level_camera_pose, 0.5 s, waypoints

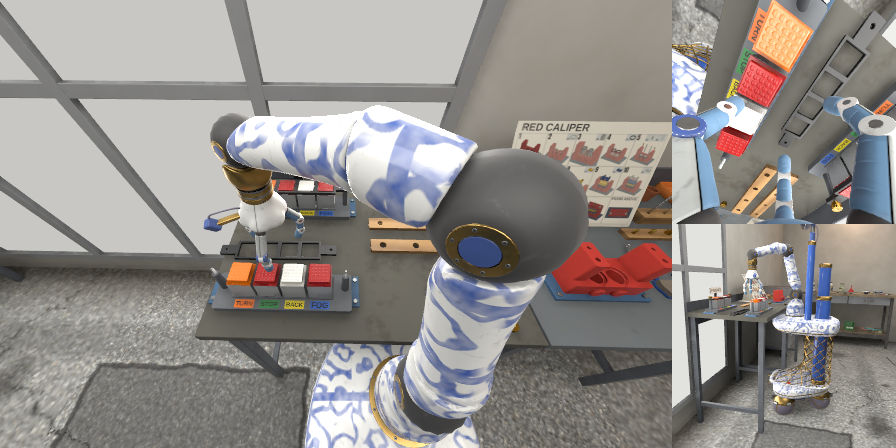R -139 437 309, 0 100 -1, 2 1 100, 99, tips 0 -58 147, 50 29 147, -50 29 147. Base. Head 0 50. Camera 1440, 0 77 64, 100 0 0
R465609327500600499502501600099t500500500i500500500m500500500 B500500500 E500500

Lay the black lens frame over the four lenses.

R460624347500600500503500600104t500498500i502501500m498501500
